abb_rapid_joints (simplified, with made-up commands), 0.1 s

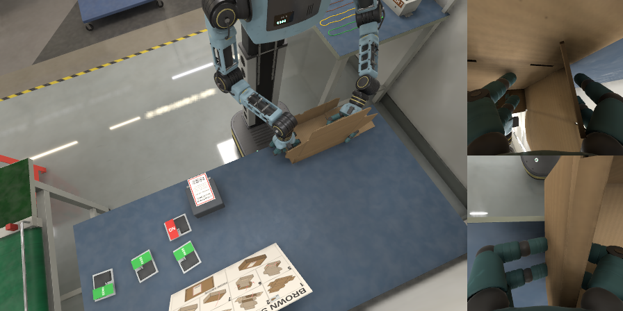R joints 2 4 -20 98 10 -97 -70, 389 -124 808, -1 10 -99, -2 99 10, 4, tips 19 -3 105, 19 18 110, -19 18 110, -19 -3 104. L joints -6 36 -28 101 67 -34 -149, 432 104 836, 45 -66 -60, 87 47 13, 77, tips 19 47 131, 19 -47 131, -19 -47 131, -19 47 131. Torso joints 797. Base. Camera 764 -430 1811, -39 9 -92, 37 93 -7
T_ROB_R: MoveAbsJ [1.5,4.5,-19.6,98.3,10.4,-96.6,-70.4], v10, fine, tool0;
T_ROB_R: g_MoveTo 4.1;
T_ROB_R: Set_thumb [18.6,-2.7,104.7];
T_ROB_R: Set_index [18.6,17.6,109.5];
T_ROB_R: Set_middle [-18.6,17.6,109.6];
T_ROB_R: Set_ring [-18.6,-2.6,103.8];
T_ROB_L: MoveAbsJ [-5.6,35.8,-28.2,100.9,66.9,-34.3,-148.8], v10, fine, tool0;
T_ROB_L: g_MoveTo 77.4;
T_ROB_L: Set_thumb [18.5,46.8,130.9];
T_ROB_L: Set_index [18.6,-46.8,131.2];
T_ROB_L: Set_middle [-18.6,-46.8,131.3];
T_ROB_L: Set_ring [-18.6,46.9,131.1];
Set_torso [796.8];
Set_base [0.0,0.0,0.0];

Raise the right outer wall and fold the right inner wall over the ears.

T_ROB_R: MoveAbsJ [3.5,3.6,-24.1,94.1,4.8,-96.0,-67.4], v200, fine, tool0;
T_ROB_R: g_MoveTo 1.8;
T_ROB_R: Set_thumb [18.6,-1.0,104.9];
T_ROB_R: Set_index [18.6,17.1,107.1];
T_ROB_R: Set_middle [-18.6,16.1,106.0];
T_ROB_R: Set_ring [-18.6,-0.1,104.3];
T_ROB_L: MoveAbsJ [-6.0,34.9,-28.9,99.7,65.7,-32.3,-150.2], v80, fine, tool0;
T_ROB_L: g_MoveTo 87.9;
T_ROB_L: Set_thumb [18.0,46.8,131.0];
T_ROB_L: Set_index [18.6,-57.7,131.1];
T_ROB_L: Set_middle [-18.6,-46.4,131.3];
T_ROB_L: Set_ring [-18.6,43.5,131.9];
Set_torso [795.9];
Set_base [-0.1,0.0,0.0];
